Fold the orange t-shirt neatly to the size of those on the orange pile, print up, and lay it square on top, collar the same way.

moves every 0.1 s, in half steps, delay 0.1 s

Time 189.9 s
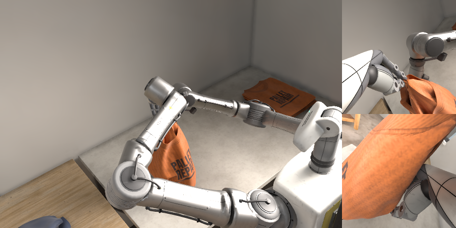C537 R474747532500600500420500440041t514522634i525580635m506579635r489579631e575726545 L474693515497599514522514404000t519450632i529439638m505455631r489449631e460664398

Lt504468481
Lt504468481
Lt504468481
R506496500 Lt504468481
Lt504468481
Lt504468481
Lt504468481
Lt504468481
Lt504468481
Lt504468481
Lt504468481
Lt504468481
R504496498496500498500 Lt504468481
R504496498490500494500 Lt504468481
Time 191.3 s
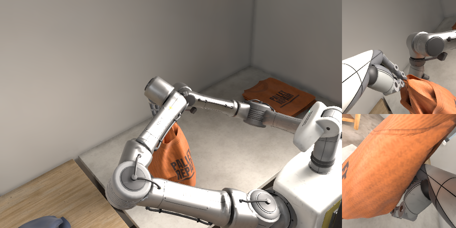C537 R475747532500600500420500440041t514522634i525580635m506579635r489579631e575726545 L474693515497599514522514404000t519450632i529439638m505455631r489449631e460664398

R502496500484500489500 Lt504468481
R502496502481500485500 Lt504468481
R502496502479500485500 Lt504468481
R502496500477500483500 Lt504468481
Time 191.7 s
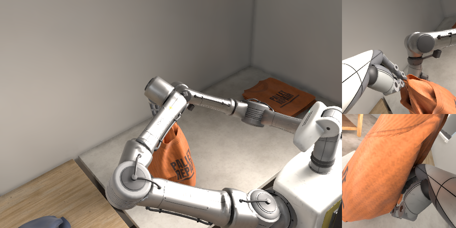C537 R475746532509599488420500440041t514522634i525580635m506579635r489579631e570722542 L474693515497599514522514404000t519450632i529439638m505455631r489449631e460664398

R502496500479500485500 Lt504468481
R504496498483500487500 Lt504468481
R506498498488500491500 Lt504468481
Lt504468481
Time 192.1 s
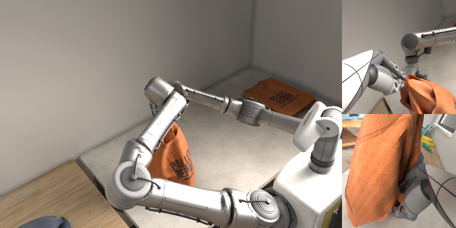C537 R475746531520594474420500440041t514522634i525580635m506579635r489579631e565717537 L474693515497599514522514404000t519450632i529439638m505455631r489449631e460664398

Lt504468481
Lt504468481
Lt504468481
Lt504468481
Lt504468481
Lt504468481
Lt504468481
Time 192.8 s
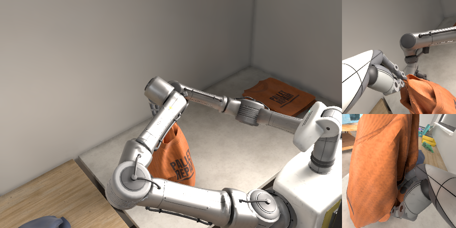C537 R475746531520594473420500440041t514522634i525580635m506579635r489579631e565717537 L474693515497599514522514404000t519450632i529439638m505455631r489449631e460664398

Lt504468481
R504498502500502500500t500501500i500498500m500498500r500498500 Lt504468481
R497498516498508498500t501504500i500495500m500495500r500495500 Lt504468481
R493498532496516498500 Lt504468481
R492498540496518498500t501504500i500495500m500495500r500495500 Lt504468481
R494498540496520498500t500503500i500495500m500495500r500495500 Lt504468481
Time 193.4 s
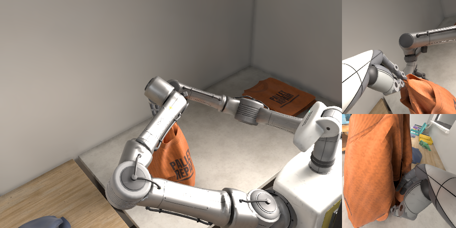C537 R473746536519593469415500447033t515526634i525575635m506575635r489575631e563713535 L474693515497599514522514404000t519450632i529439638m505455631r489449631e460664398

R499496526496520500500t500503500 Lt504468481
R505498512494520500500t500503500i500497500 Lt504468481
R514498507492524500500t500503500 Lt504468481
R514498505490528502500t500506499i500496499m500498499r500498500e546548544 Lt504468481
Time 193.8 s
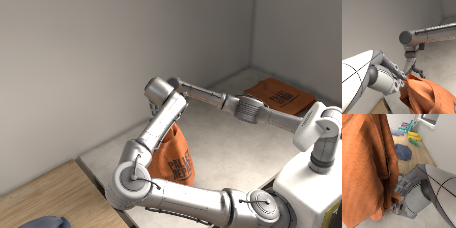C537 R472746541516591463409499459025t515529634i525570635m506570635r489571631e567716539 L474693515497599514522514404000t519450632i529439638m505455631r489449631e460664398

R514500507490532502500t501518495i499489497m500494498r500500501 Lt504468481
R514500507488534499500t500500501i500501500m501500500r500501500 Lt504468481
R514498507486536499500m500502501r500501500 Lt504468481
R514498507486536501500 Lt504468481
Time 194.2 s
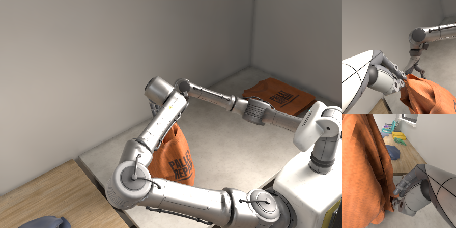C537 R474746542506588453402497482014t516537633i524566634m507568634r489571632e578727548 L474693515497599514522514404000t519450632i529439638m505455631r489449631e460664398

R514500509486538501500 Lt504468481
R516500509486538499500t500499500 Lt504468481
R514500507486536499500 Lt504468481
R514498505486534499500 Lt504468481
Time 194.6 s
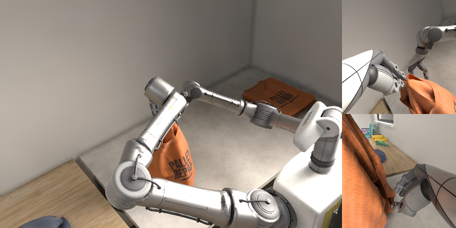C537 R475746543492583445401497510023t515531635i525570635m506570635r489571631e587736552 L474693515497599514522514404000t519450632i529439638m505455631r489449631e460664398

R512500505488532499500 Lt504468481
R512500505488530501500 Lt504468481
R510500504490526502500 Lt504468481
R510498504492520500500 Lt504468481
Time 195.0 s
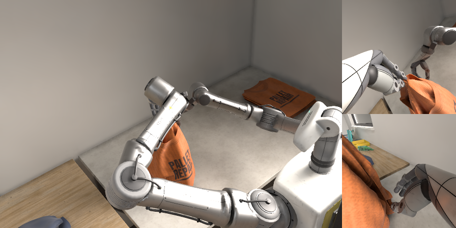C537 R477746544478578441406498533023t515531634i525570635m506570635r489571631e593743553 L474693515497599514522514404000t519450632i529439638m505455631r489449631e460664398

R506498502496512500500 Lt504468481
Lt504468481
Lt504468481
Lt504468481
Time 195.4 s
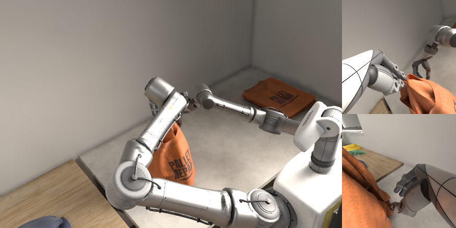C537 R477746545474577441408499540023t515531634i525570635m506570635r489571631e595744553 L474693515497599514522514404000t519450632i529439638m505455631r489449631e460664398

Lt504468481
Lt504468481
Lt504468481
Lt504468481
Lt504468481
Lt504468481
R498498494500496500500 Lt504468481
R491498484500492500500 Lt504468481
R483496473500486500500 Lt504468481
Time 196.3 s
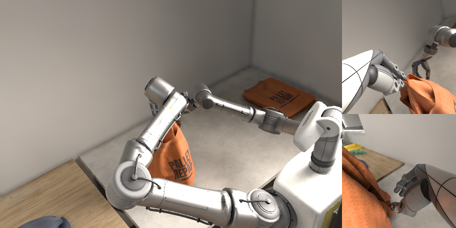C537 R476746544476577441407500537023t515531634i525570635m506570635r489571631e593744553 L474693515497599514522514404000t519450632i529439638m505455631r489449631e460664398

R481498467500484500500 Lt504468481
R484498463500484500500 Lt504468481
R489498466500490500500 Lt504468481
R493496466 Lt504468481
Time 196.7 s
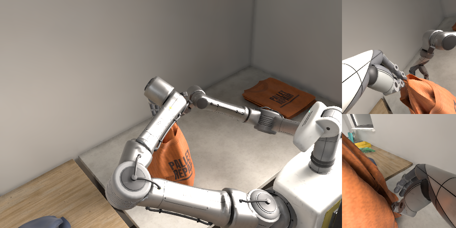C537 R472746536482577438404500527023t515531634i525570635m506570635r489571631e588742550 L474693515497599514522514404000t519450632i529439638m505455631r489449631e460664398

R493496466 Lt504468481
R495498468 Lt504468481
R495498472 Lt504468481
R497498478 Lt504468481
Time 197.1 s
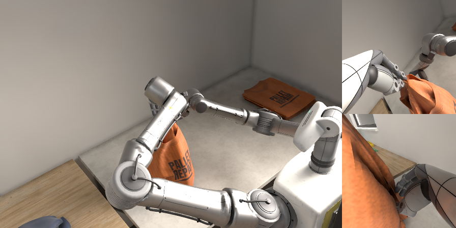C537 R470746530482577438404500527023t515531634i525570635m506570635r489571631e586743549 L474693515497599514522514404000t519450632i529439638m505455631r489449631e460664398

R501498484500498500500 Lt504468481
R502498492 Lt504468481
Lt504468481
Lt504468481
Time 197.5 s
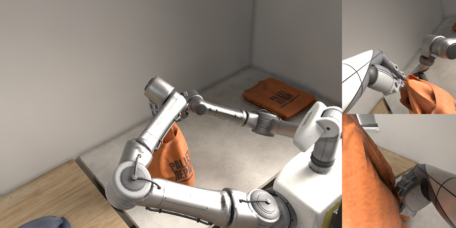C537 R470746528483577438404500527023t515531634i525570635m506570635r489571631e585743548 L474693515497599514522514404000t519450632i529439638m505455631r489449631e460664398

Lt504468481
Lt504468481
Lt504468481
Lt504468481
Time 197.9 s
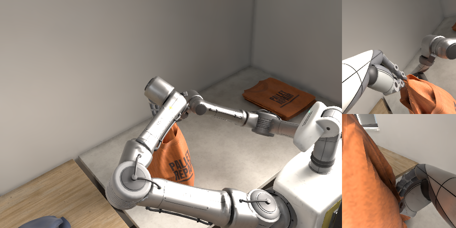C537 R470746528483577438404500527023t515531634i525570635m506570635r489571631e585743548 L474693515497599514522514404000t519450632i529439638m505455631r489449631e460664398

Lt504468481
Lt504468481
Lt504468481
Lt504468481
Lt504468481
Lt504468481
R502498496 Lt504468481
R500500490 Lt504468481
R501500488e498496500 Lt504468481
R501500488 Lt504468481
R500500492 Lt504468481
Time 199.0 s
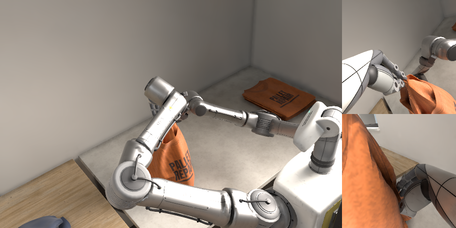C537 R469746526483577438404500527023t515531634i525570635m506570635r489571631e585742548 L474693515497599514522514404000t519450632i529439638m505455631r489449631e460664398

Lt504468481
Lt504468481
Lt504468481
R504496498 Lt504468481
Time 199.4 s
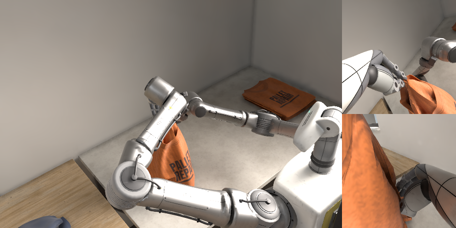C537 R469746526483577438404500527023t515531634i525570635m506570635r489571631e585743548 L474693515497599514522514404000t519450632i529439638m505455631r489449631e460664398

Lt504468481
Lt504468481
Lt504468481
Lt504468481
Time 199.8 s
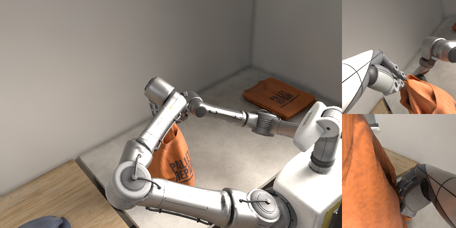C537 R469746525483577438404500527023t515531634i525570635m506570635r489571631e585743548 L474693515497599514522514404000t519450632i529439638m505455631r489449631e460664398

Lt504468481
Lt504468481
Lt504468481
Lt504468481
Lt504468481
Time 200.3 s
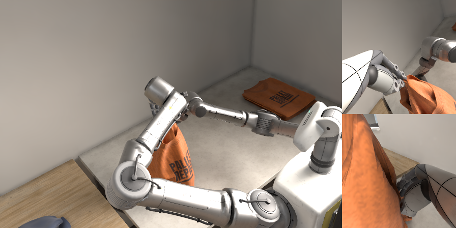C537 R469746525483577438404500527023t515531634i525570635m506570635r489571631e585743548 L474693515497599514522514404000t519450632i529439638m505455631r489449631e460664398

Lt504468481
Lt504468481
Rt501503500i500498500m500498500r500497500 Lt504468481
Rt501506500i500496500m500495500r500495500 Lt504468481
Ri500496500r500495500 Lt504468481
Rt501505500i500495500m500495500r500495500 Lt504468481
Rt501505500i500495500m500495500r500495500 Lt504468481
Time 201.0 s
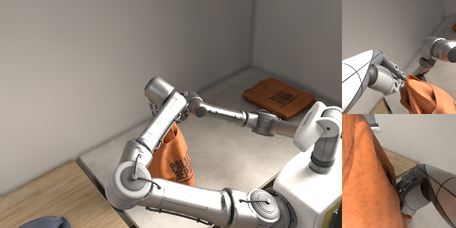C537 R469746525483577438404500527014t516536634i525566635m506566635r489566631e585743548 L474693515497599514522514404000t519450632i529439638m505455631r489449631e460664398

Rt501505500i500495500m500495500r500495500 Lt504468481
Rt501505500i500495500m500495500r500494500 Lt504468481
Rt501505500i500495500m500495500r500494500 Lt504468481
Rt501505500i500495500m500495500r500494500 Lt504468481
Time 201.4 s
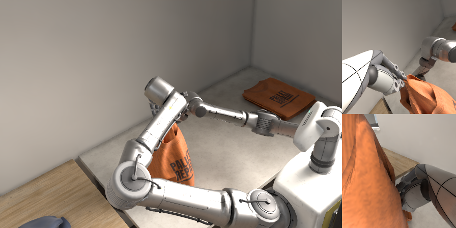C537 R469746525483577438404500527002t517542635i525560636m506559636r489559632e585743548 L474693515497599514522514404000t519450632i529439638m505455631r489449631e460664398

Rt501505500i500495500m500495500r500494500 Lt504468481
Rt501506500i500494500m500494500r500495500 Lt504468481
Ri500493498m500494499 Lt504468481
Rt502515495i498491497m500495497 Lt504468481
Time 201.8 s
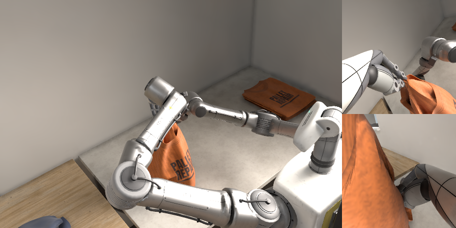C537 R469746525483577438404500527000t517543636i526557637m506555637r489552632e585743548 L474693515497599514522514404000t519450632i529439638m505455631r489449631e460664398

Rt504532487i495483493m499490494 Lt504468481
Rt506546477i493477489m499486492 Lt504468481
Rt507547475i495475487 Lt504468481
Rt507547475 Lt504468481
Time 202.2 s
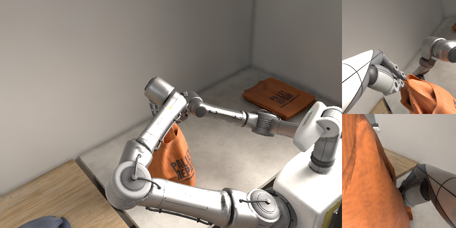C537 R469746525483577438404500527000t517545636i523556636m505551634r489551632e585743548 L474693515497599514522514404000t519450632i529439638m505455631r489449631e460664398

Rt506543476 Lt504468481
Rt506542477i492474487 Lt504468481
Rt506541477 Lt504468481
Rt505541477 Lt504468481
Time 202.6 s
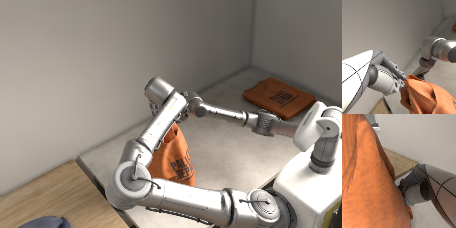C537 R469746525483577438404500527000t518549635i527557637m504550634r489551632e585743548 L474693515497599514522514404000t519450632i529439638m505455631r489449631e460664398

Rt505540477 Lt504468481
Rt505540477 Lt504468481
Rt505540477 Lt504468481
Rt505540477 Lt504468481
Rt505540477 Lt504468481
Rt505540477 Lt504468481
Rt505540477 Lt504468481
Rt505540477 Lt504468481
Rt505540477 Lt504468481
Rt505540477 Lt504468481
R506496502t505540477 Lt504468481
R511494513500502500500t505540477 Lt504468481
R519490525500504500500t505540477 Lt504468481
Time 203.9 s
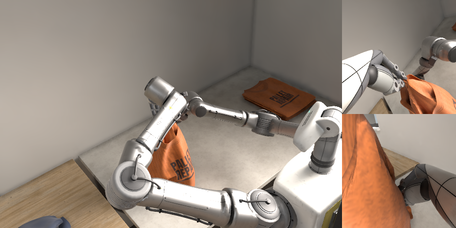C537 R470746526483577438404500527000t518550634i527557637m504550634r489551632e586743548 L474693515497599514522514404000t519450632i529439638m505455631r489449631e460664398

R527486533500506502500t505540477 Lt504468481
R530482537500506502500t505540477 Lt504468481
R532482541500506500500t505540477 Lt504468481
R532482543500506498500t505540477 Lt504468481
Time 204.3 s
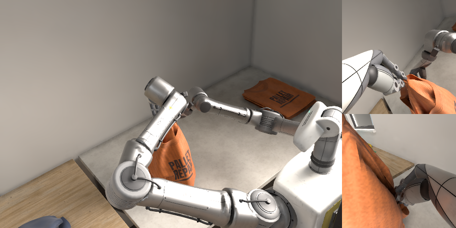C537 R475743535479577439405499531000t518550634i527557637m504550634r489551632e591742552 L474693515497599514522514404000t519450632i529439638m505455631r489449631e460664398

R530482541500508500500t505540477 Lt504468481
R528482537500506500500t505540477 Lt504468481
R527484533500504500500t505540477 Lt504468481
R521488525500504500500t505540477 Lt504468481
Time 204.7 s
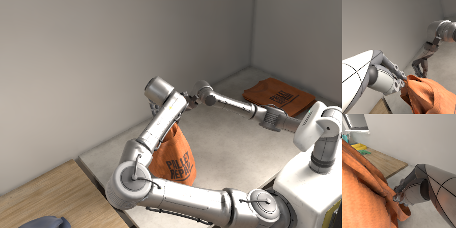C537 R480740543477577440407500535000t518550634i527557637m504550634r489551632e596741555 L474693515497599514522514404000t519450632i529439638m505455631r489449631e460664398

R511494513t505540477 Lt504468481
Rt505540477 Lt504468481
R502498500t505540477 Lt504468481
Rt505540477 Lt504468481
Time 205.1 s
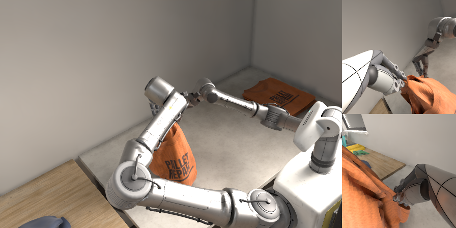C537 R481739545476577440407500537000t518550634i527557637m504550634r489551632e597741556 L474693515497599514522514404000t519450632i529439638m505455631r489449631e460664398

Rt505540477 Lt504468481
Rt505540477 Lt504468481
Rt505540477 Lt504468481
Rt505540477 Lt504468481
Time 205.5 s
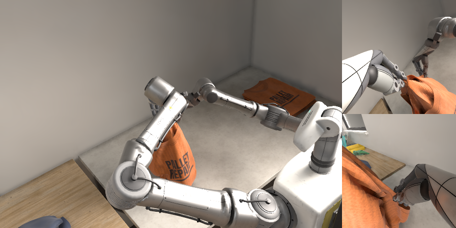C537 R481739545476577440407500537000t518550634i527557637m504550634r489551632e597741556 L474693515497599514522514404000t519450632i529439638m505455631r489449631e460664398

Rt505540477 Lt504468481
Rt505540477 Lt504468481
Rt505540477 Lt504468481
Rt505540477 Lt504468481
Rt505540477 Lt504468481
Rt505540477 Lt504468481
Rt505540477 Lt504468481
Rt505540477 Lt504468481
Rt505540477 Lt504468481
Rt505540477 Lt504470483
Rt505540477 L504494498t502477488i491526489m500501500
Rt505540477 L502492498t502482492i491523491m500499501
Rt505540477 L502492498t501485493i492522492m500498501
Rt505540477 L502492498t501487495i492520493
